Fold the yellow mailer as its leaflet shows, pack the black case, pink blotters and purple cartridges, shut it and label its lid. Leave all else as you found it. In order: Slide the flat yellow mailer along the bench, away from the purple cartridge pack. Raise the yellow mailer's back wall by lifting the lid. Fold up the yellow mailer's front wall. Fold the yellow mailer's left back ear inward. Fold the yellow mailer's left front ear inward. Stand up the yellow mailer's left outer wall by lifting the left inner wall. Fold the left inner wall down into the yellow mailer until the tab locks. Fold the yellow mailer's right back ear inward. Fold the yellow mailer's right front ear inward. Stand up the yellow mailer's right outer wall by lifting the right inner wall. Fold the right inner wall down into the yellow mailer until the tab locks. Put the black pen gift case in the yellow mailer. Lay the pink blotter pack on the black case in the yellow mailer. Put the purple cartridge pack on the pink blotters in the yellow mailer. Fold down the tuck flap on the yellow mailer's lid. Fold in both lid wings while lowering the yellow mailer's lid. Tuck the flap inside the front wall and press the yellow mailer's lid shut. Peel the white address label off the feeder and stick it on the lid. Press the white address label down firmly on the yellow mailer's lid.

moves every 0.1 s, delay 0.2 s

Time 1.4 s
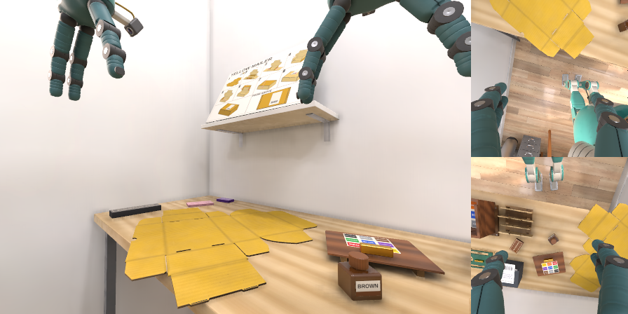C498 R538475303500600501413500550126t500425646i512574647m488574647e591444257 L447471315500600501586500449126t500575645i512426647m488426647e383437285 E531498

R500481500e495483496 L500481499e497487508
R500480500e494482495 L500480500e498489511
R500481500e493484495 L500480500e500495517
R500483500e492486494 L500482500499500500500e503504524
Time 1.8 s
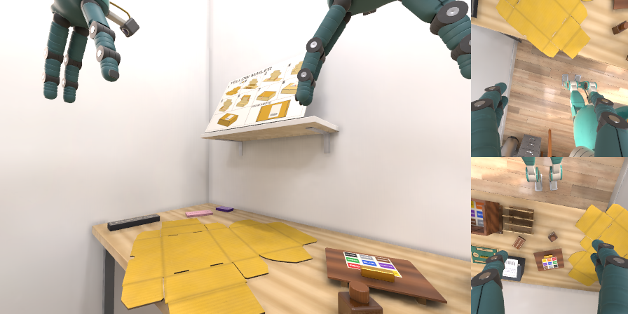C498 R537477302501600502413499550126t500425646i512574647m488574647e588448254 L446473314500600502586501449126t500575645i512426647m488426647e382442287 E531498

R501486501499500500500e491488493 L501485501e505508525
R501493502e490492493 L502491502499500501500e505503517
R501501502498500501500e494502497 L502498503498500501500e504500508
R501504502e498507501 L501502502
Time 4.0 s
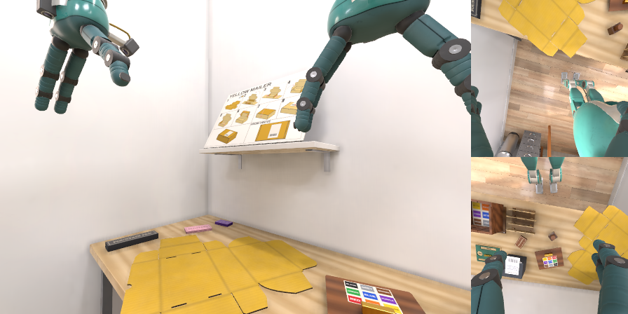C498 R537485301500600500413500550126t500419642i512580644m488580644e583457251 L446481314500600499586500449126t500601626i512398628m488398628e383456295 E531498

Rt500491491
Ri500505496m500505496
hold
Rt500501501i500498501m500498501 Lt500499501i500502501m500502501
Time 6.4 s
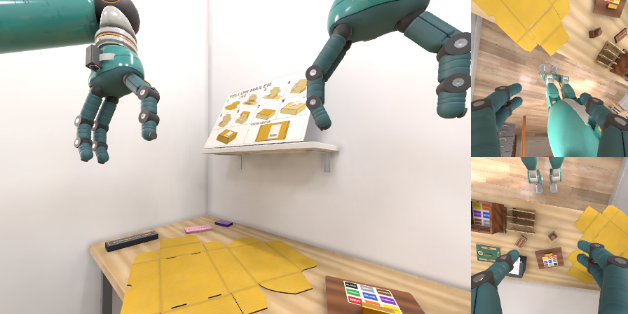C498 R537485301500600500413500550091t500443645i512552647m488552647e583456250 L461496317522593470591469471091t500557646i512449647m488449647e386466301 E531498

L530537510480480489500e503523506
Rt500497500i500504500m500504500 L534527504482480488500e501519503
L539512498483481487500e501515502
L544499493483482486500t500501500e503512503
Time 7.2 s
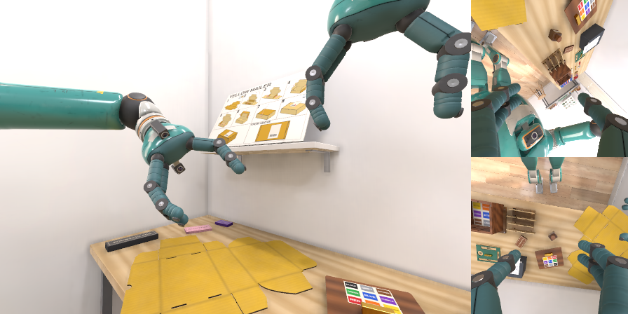C498 R537485301500600500413500550090t500446646i512552647m488552647e583456250 L494507317573551455568442545090t500554646i512447647m488447647e388481305 E531498

L537482504472477488500e502512501
L533483509470476490500e502512501
L528488514467476491500e502513501
L523494518465476493500
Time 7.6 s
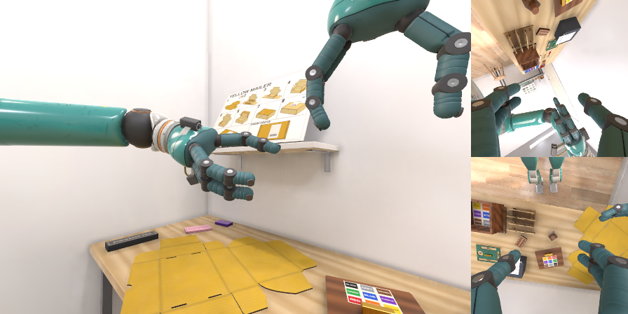C498 R537485301500600500413500550090t500446646i512552647m488552647e583456250 L511498319593521469537460584090t500554646i512447647m488447647e389486306 E531498

L519499521465475494500
L514506523464475496500
L510515524462475497500
L506518526460475498500
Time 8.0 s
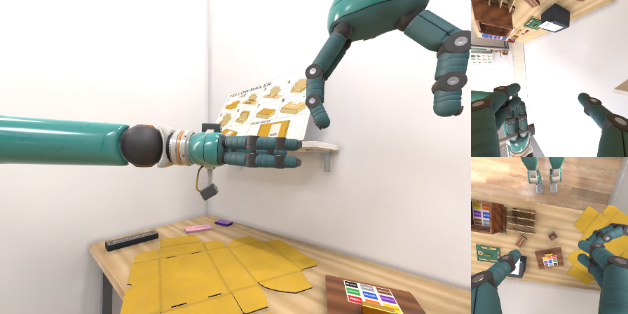C498 R537485301500600500413500550090t500446646i512552647m488552647e583456250 L519497329600503498502509600090t500554646i512447647m488447647e390491306 E531498

L504512529457476497500
L504499531456478494500e510505506
L505491528457481493500e513504507
L505491523459483493500
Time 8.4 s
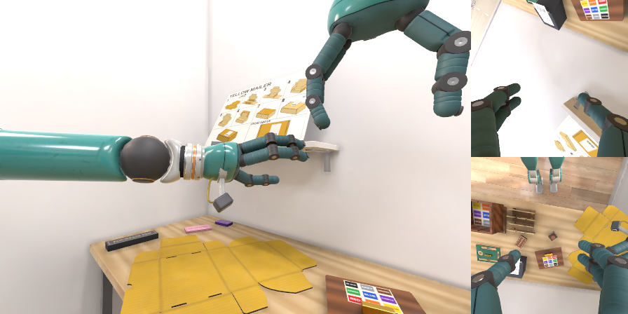C498 R537485301500600500413500550090t500446646i512552647m488552647e583456250 L522502342595507530473566570090t500554646i512447647m488447647e393495307 E531498

L505495516459485494500
L504502508460488495500
L503504503461489497500e513503507
L501513501461489499500e513513505
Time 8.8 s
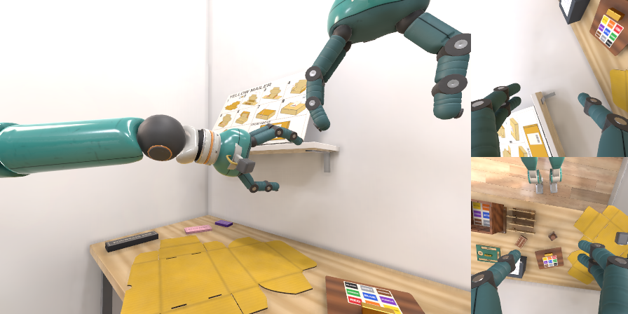C498 R537485301500600500413500550090t500446646i512552647m488552647e583456250 L523501349588521542471595513090t500554646i512447647m488447647e399496311 E531498

L497527503461489500500e513526500
L490539504462490501500e511538494
L486544500462492501500e509544488
L484545494463495501500e508544484
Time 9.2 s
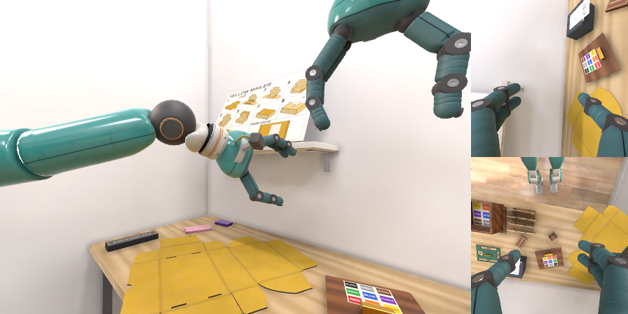C498 R537485301500600500413500550090t500446646i512552647m488552647e583456250 L522511350582544536474585455090t500554646i512447647m488447647e404506311 E531498

L484538489465497500500e507540482
L483535484468499499500e506537481
L483530482470500498500e505534480
L484523481473501497500e504529480
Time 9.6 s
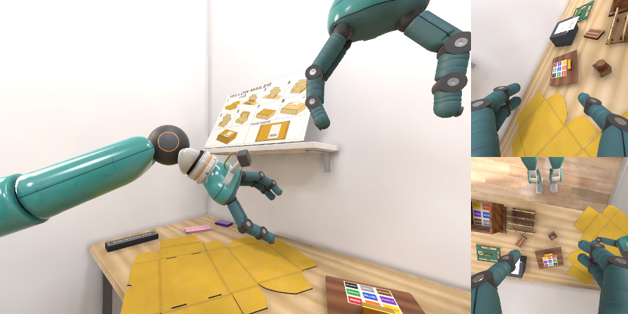C498 R537485301500600500413500550090t500446646i512552647m488552647e583456250 L514529345581557513478551417090t500554646i512447647m488447647e407523303 E531498

L485518481476502496500e504524481
L485516482479503496500e503521482
L486512485482503496500e503518484
L488508487485502496500e503515486
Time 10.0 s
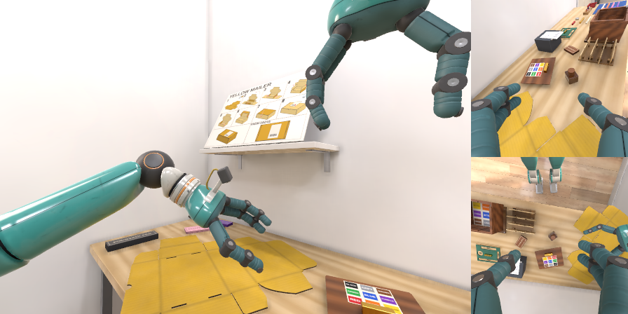C498 R537485301500600500413500550090t500446646i512552647m488552647e583456250 L508537337584553491477519404090t500554646i512447647m488447647e409535295 E531498

L490506489488502496500e502512488
L492504492492502497500e501508491
L495503495494501498500e501505494
L498501497e501503498
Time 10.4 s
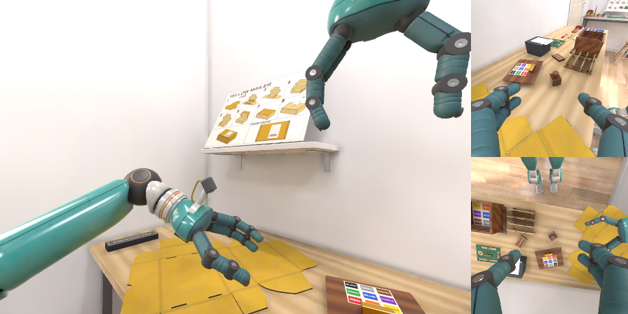C498 R537485301500600500413500550090t500446646i512552647m488552647e583456250 L503540331587545479475503403090t500554646i512447647m488447647e409540290 E531498

hold
hold
hold
hold
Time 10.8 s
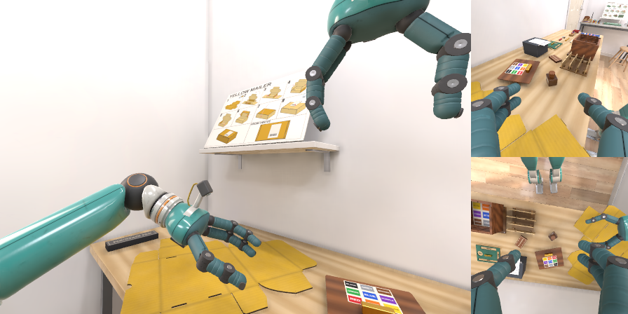C498 R537485301500600500413500550090t500446646i512552647m488552647e583456250 L502540331587544478475500403090t500554646i512447647m488447647e409541289 E531498

Le504502499
Le514509495
Le524515492
L500500500e529517491
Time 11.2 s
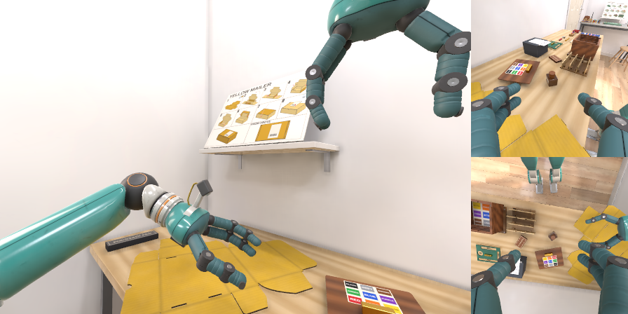C498 R537485301500600500413500550090t500446646i512552647m488552647e583456250 L502540331587544478475501403090t500554646i512447647m488447647e412543288 E531498

Le532515492
Le533513493
Le533511493
Le524506495
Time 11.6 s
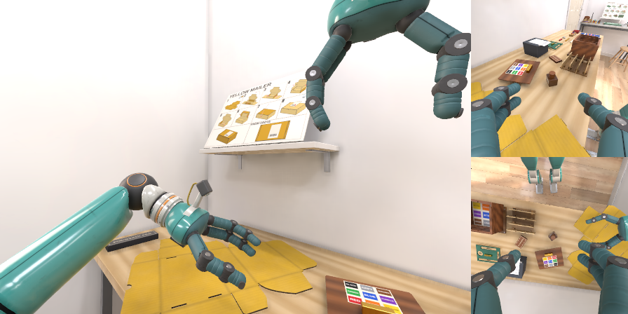C498 R537485301500600500413500550090t500446646i512552647m488552647e583456250 L502540331587544478475500403090t500554646i512447647m488447647e425549284 E531498

L501499500
hold
hold
hold
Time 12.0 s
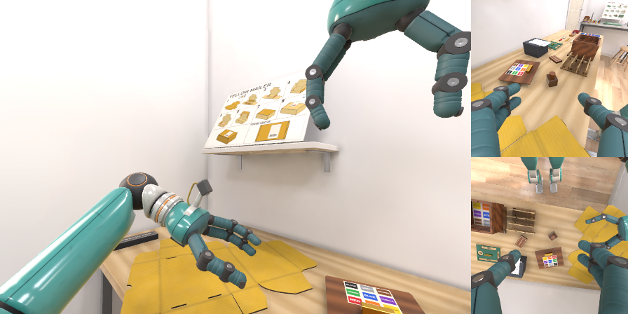C498 R537485301500600500413500550090t500446646i512552647m488552647e583456250 L502540331587544478475500403090t500554646i512447647m488447647e431551283 E531498

hold
B500501500
B500503499
B500507498
B500510497
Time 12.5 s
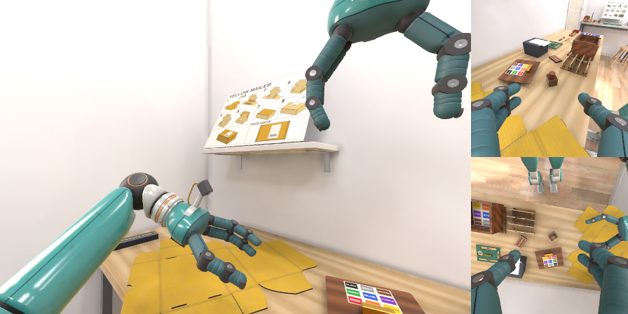C498 R537485301500600500413500550090t500446646i512552647m488552647e583456250 L502540331587544478475500403090t500554646i512447647m488447647e431551283 E531498

B500513496
B500516496
B500519495
B500522494
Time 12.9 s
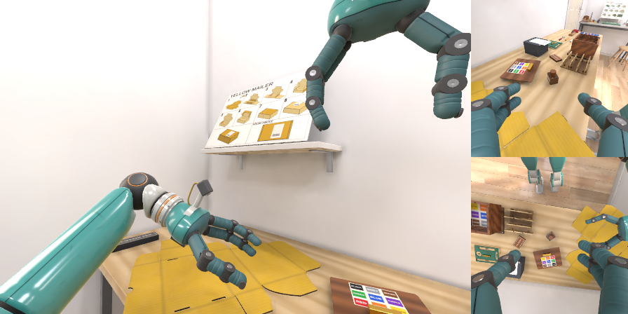C498 R537485301500600500413500550090t500446646i512552647m488552647e583456250 L502540331587544478475500403090t500554646i512447647m488447647e431551283 E531498

B500525493
B500527492
B500529492
B500531491
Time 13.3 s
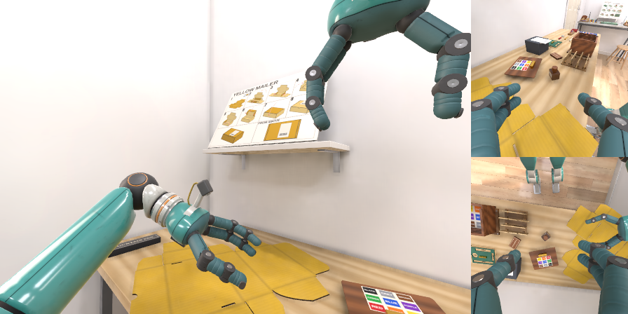C498 R537485301500600500413500550090t500446646i512552647m488552647e583456250 L502540331587544478475500403090t500554646i512447647m488447647e431551283 E531498

B500533491
B500535490
B500537490
B500538489
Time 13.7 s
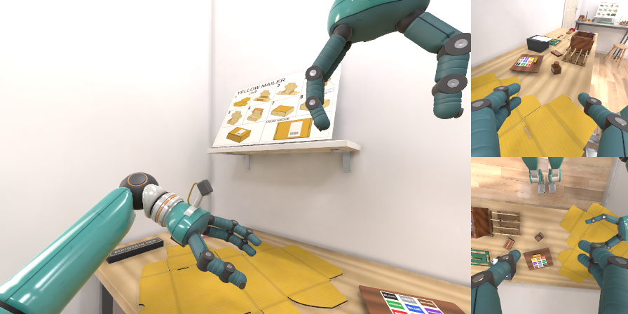C498 R537485301500600500413500550090t500446646i512552647m488552647e583456250 L502540331587544478475500403090t500554646i512447647m488447647e431551283 E531498

B500539489
B500539489
B500540489
B501540488
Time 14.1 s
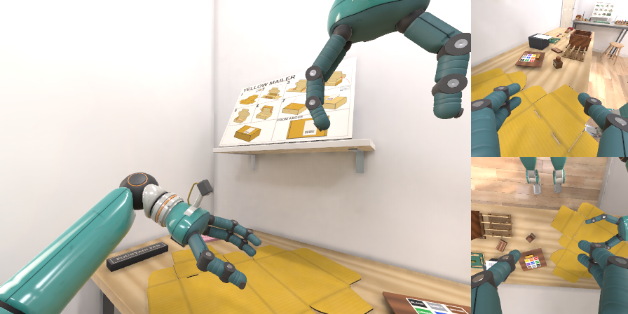C498 R537485301500600500413500550090t500446646i512552647m488552647e583456250 L502540331587544478475500403090t500554646i512447647m488447647e431551283 E531498

B501540488
B500539489
B500539489
B500538489
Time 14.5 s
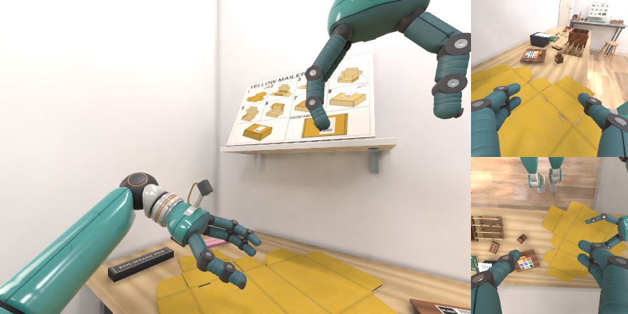C498 R537485301500600500413500550090t500446646i512552647m488552647e583456250 L502540331587544478475500403090t500554646i512447647m488447647e431551283 E531498

B500537490
B500536490
B500534490
B500533491
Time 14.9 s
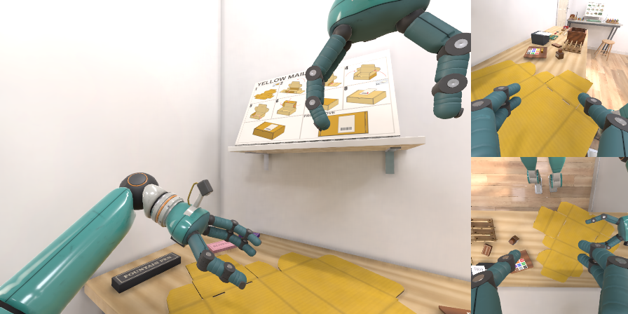C498 R537485301500600500413500550090t500446646i512552647m488552647e583456250 L502540331587544478475500403090t500554646i512447647m488447647e431551283 E531498

B500531492
B500528492
B500526492
B500523493
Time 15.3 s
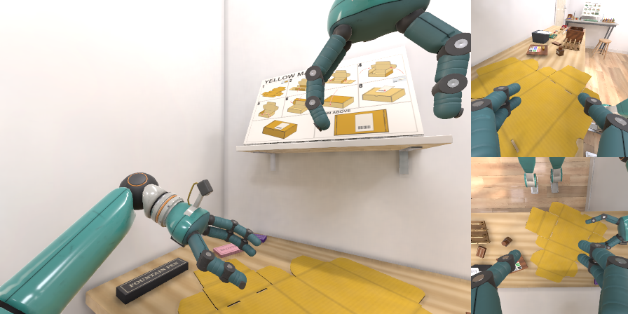C498 R537485301500600500413500550090t500446646i512552647m488552647e583456250 L502540331587544478475500403090t500554646i512447647m488447647e431551283 E531498

B500521494
B500518495
B500515496
B500512497
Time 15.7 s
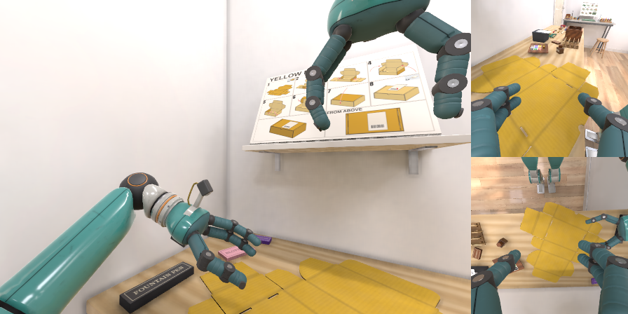C498 R537485301500600500413500550090t500446646i512552647m488552647e583456250 L502540331587544478475500403090t500554646i512447647m488447647e431551283 E531498

B500509498
B500505498
hold
hold
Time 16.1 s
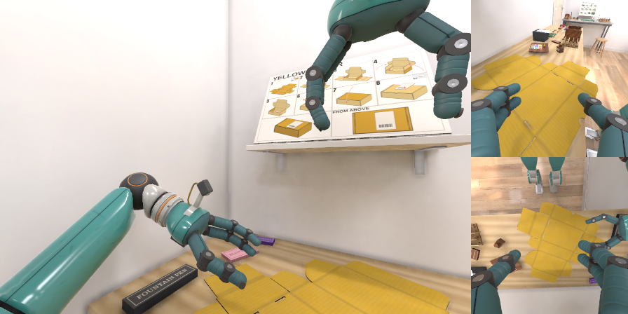C498 R537485301500600500413500550090t500446646i512552647m488552647e583456250 L502540331587544478475500403090t500554646i512447647m488447647e431551283 E531498

hold
hold
hold
hold
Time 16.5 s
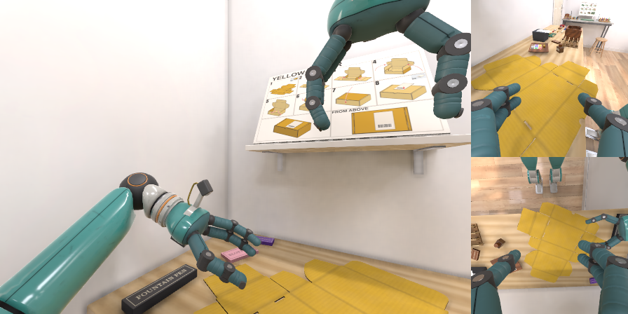C498 R537485301500600500413500550090t500446646i512552647m488552647e583456250 L502540331587544478475500403090t500554646i512447647m488447647e431551283 E531498

R501502501500502500500
R503506503501504500500
R505512505503508500500
R507516506504511499500e507514499
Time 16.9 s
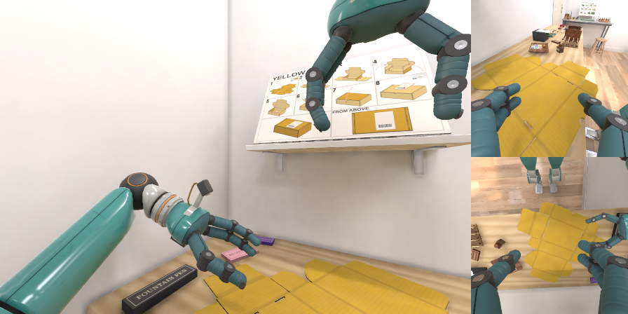C498 R538486302500600501415499552090t500446646i512552647m488552647e583457250 L502540331587544478475500403090t500554646i512447647m488447647e431551283 E531498

R508521508504514499500e507519500
R510525510505517500500e509522499
R511529511507520501500e512525497
R512531511508523501500e513527495
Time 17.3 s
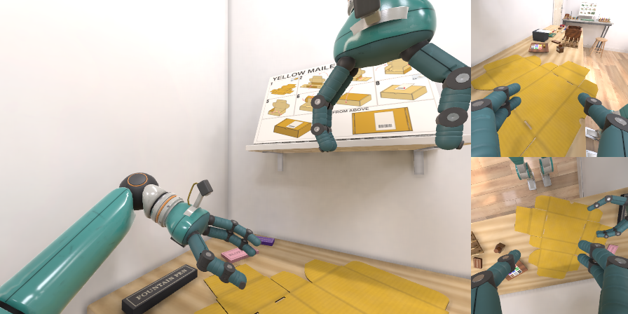C498 R541495305501600507427496568090t500446646i512552647m488552647e587464250 L502540331587544478475500403090t500554646i512447647m488447647e431551283 E531498

R514534511509525502500e513530493
R514536510510527503500e514534491
R513537510512529505500e514536489
R512539509513530506500e513538487
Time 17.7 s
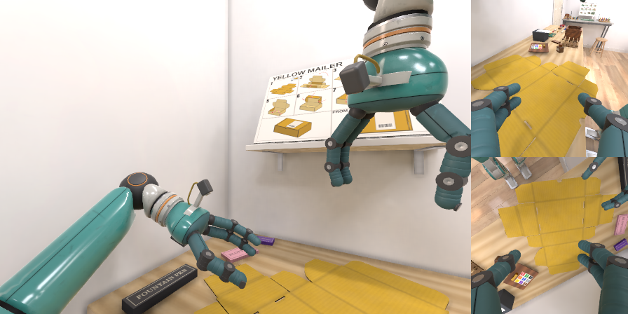C498 R547509310503598519457484589090t500446646i512552647m488552647e592477247 L502540331587544478475501403090t500554646i512447647m488447647e431551283 E531498

R512537507513531508500e512538484
R512536504514531510500e512539481
R510535502515531511500e511541478
R508531501516530513500
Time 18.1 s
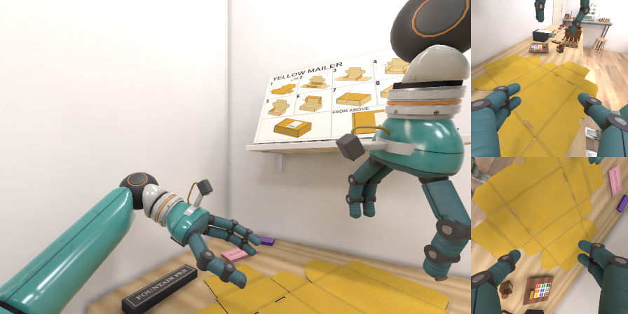C498 R552525314504593536502464593090t500446646i512552647m488552647e598493240 L502540331587544478475500403090t500554646i512447647m488447647e431551283 E531498

R507527499516530515500
R507525495516529517500e507538471
R506522493517528518500e506536469
R505517491517526519500e505533468
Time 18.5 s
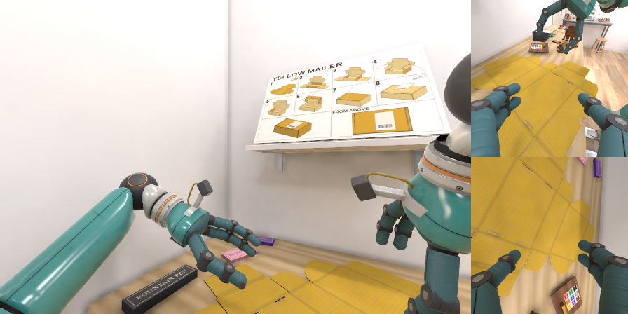C498 R555537314505583555549450571090t500446646i512553647m488552647e601510230 L502540331587544478475500403090t500554646i512447647m488447647e431551283 E531498

R504513490516524520500e503531467
R504509488516522520500e501528467
R503506487516520519500e500525467
R502503486515518519500e499523468
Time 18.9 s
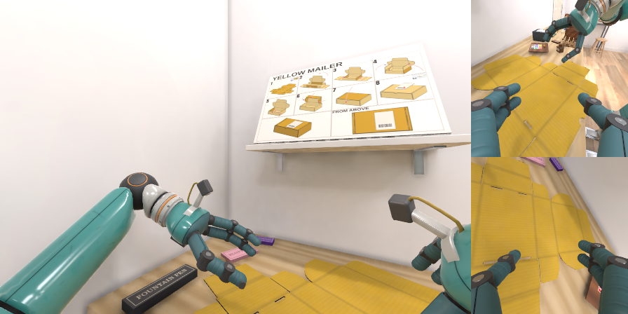C498 R557543310505570572583457536090t500446646i512553647m488552647e603523216 L502540331587544478475500403090t500554646i512447647m488447647e431551283 E531498

R501500485513516519500e498520470
R500499485512513517500e497517472
R500497487511511515500e497513475
R500497488510509514500e497511478
